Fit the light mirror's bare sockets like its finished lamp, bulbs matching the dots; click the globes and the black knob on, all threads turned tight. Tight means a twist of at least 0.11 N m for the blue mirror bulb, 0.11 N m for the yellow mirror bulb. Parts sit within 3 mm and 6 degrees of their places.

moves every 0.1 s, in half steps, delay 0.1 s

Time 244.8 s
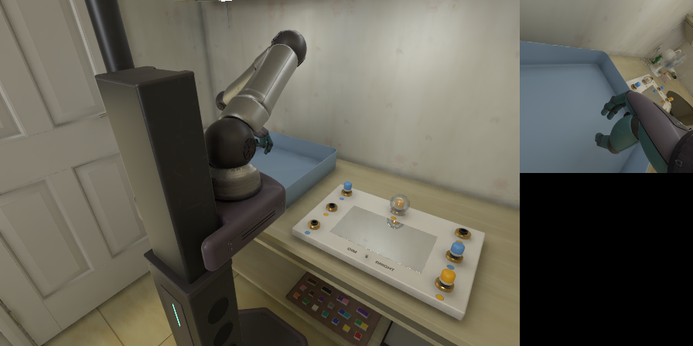C530 R493622512500600500600500493035t515522624i524572625m506572625r490540566l479539560e519525458

R420498607502448501500
R420498607502446501500
R419498609502446501500
R419498609503446499500
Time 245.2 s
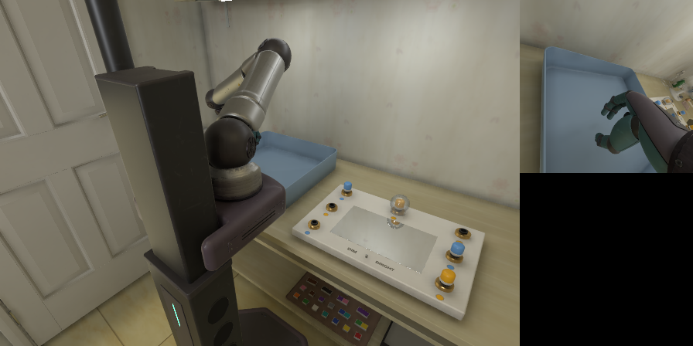C530 R480622529500600499598500522035t515522624i524572625m506572625r490540566l479539560e509530465

R420498607503446499500
R422500608502446501500
R422502608502446501500
R422506608502448501500
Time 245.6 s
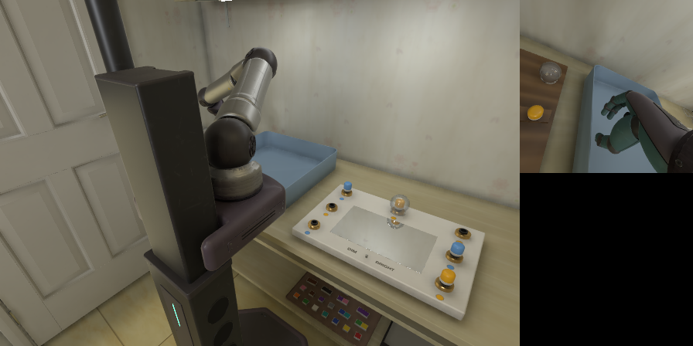C530 R469622545500600499589500546035t515522624i524572625m506572625r490540566l479539560e502535469

R420514607502448501500
R425530603503448499500
R434544591503450499500
R453554565503460499500
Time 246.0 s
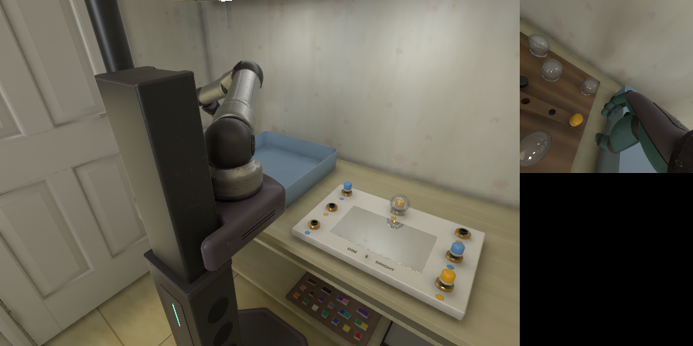C530 R456626562500600499572500569035t515522624i524572625m506572625r490540566l479539560e491544473

R472554539502472501500
R488538518
hold
hold
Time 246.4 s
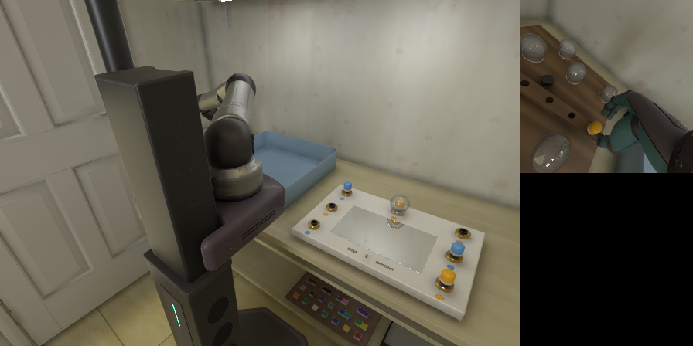C530 R452633569500600499561500579035t515522624i524572625m506572625r490540566l479539560e485553475

hold
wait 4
R501498494
hold
hold
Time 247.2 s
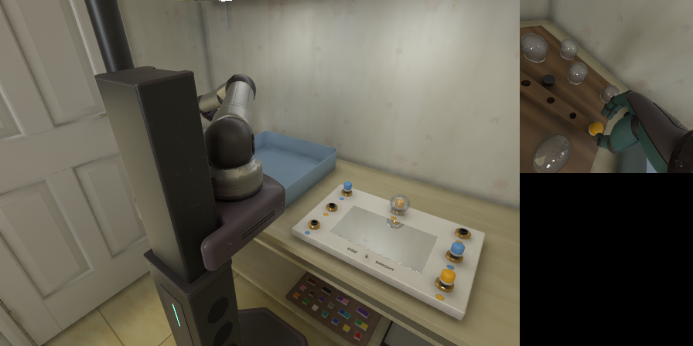C530 R451634569500600500560500580035t515522624i524572625m506572625r490540566l479539560e485554475

R502496496
hold
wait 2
R499518497
R499536497
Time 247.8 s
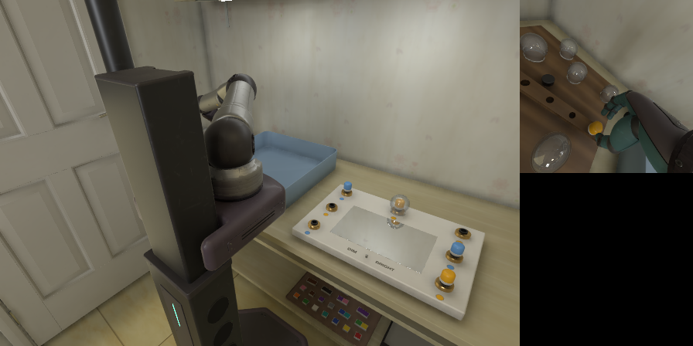C530 R452634569500600500560500580035t515522624i524572625m506572625r490540566l479539560e485554475

R499544497
R499538497
R501524498
hold
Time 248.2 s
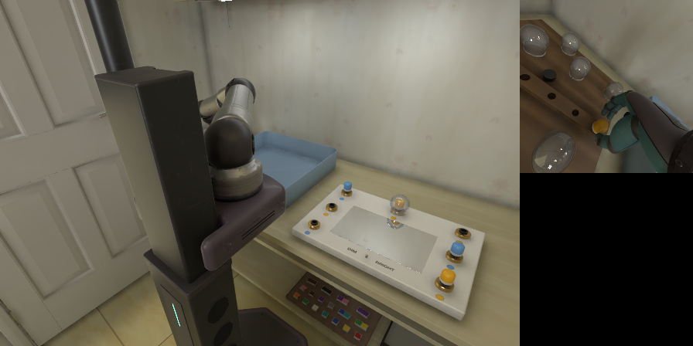C530 R451640569500600500560500580035t515522624i524572625m506572625r490540566l479539560e484557476

hold
hold
hold
Rt500505500i500496500m500495500
hold
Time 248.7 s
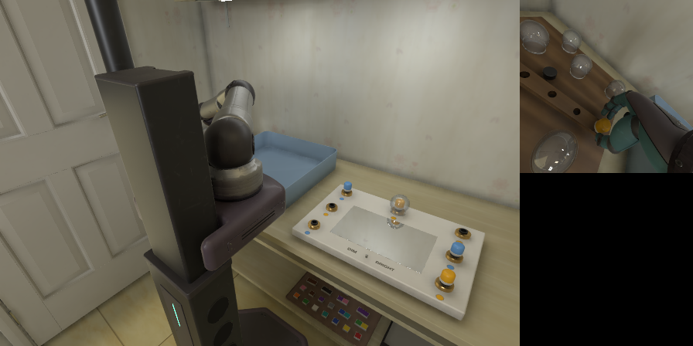C530 R452642569500600500560500580035t515522624i524572625m506572625r490540566l479539560e484558476

Rt500505500i500496500m500495500
Rt500504500i500496500m500495500
Rt500504500i500496500m500495500
Rt500499500i500495500m500495500
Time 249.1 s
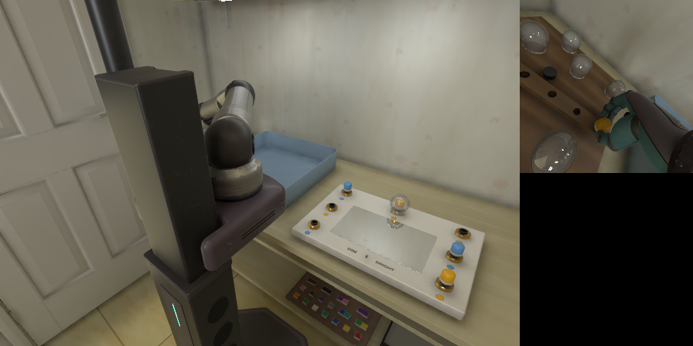C530 R452642569500600500560500580024t515527624i524567625m506565625r490540566l479539560e484558476

Ri500495500m500500499
Ri500495500m500501499
Rt500501500i500497500
Rt500510498i499498499m500495499r500500499l500500499
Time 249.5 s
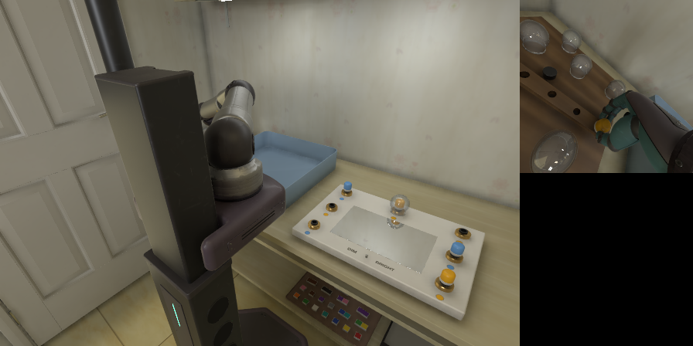C530 R452642569500600500560500580022t515525625i524561626m506564625r490540566l479539560e484558476

Rt501515496i499496498m500493498r500500497l501500497
Rt501511497m500495499
Rt501512497i499494498m500494498r500500497l501501497
Rt501513497i499493498m500493498r500500497l501500497e485488498
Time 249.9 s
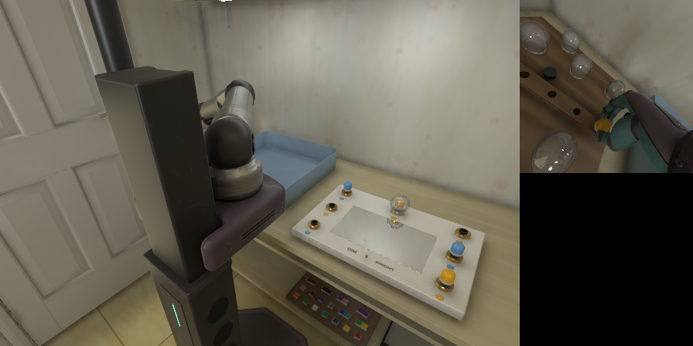C530 R452642569500600500560500580019t515528624i524562625m506563625r490540563l479539557e484558476

Rt502514496m500493497r500500497l500500498e474476497
R499498497t502515496i499493498r500500497l500500498e463468496
Rr500500497l500500498e462470495
Rl500501498e458470493
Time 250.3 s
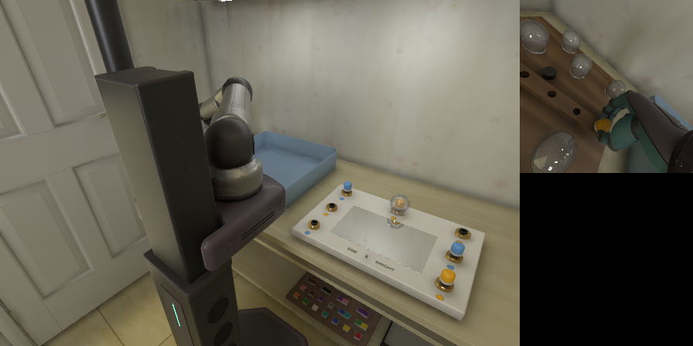C530 R452642569500600500560500580018t515528624i524561625m506562625r490540560l479539554e481555476

Re458474493
Rr500501498l500501499e458478493
R499496497
R501492498
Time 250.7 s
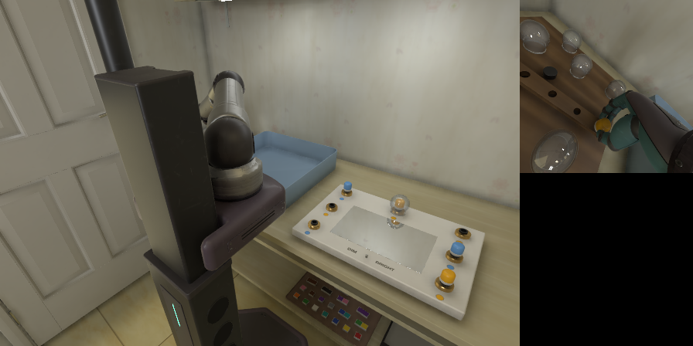C530 R452642569500600500560500580018t515528624i524561625m506562625r490541558l479540552e475550475

R499482497r499501499l500501499
R502470496
R502456496
R503444495
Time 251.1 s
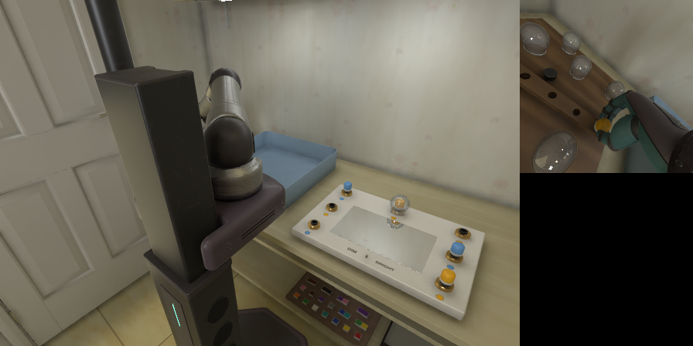C530 R451639569500600500560500580018t515528624i524561625m506562625r490542556l478541551e473547474

R508418490500498500500
R514394483500494500500e526416478
R532376467500490500500
R552376451500490500500
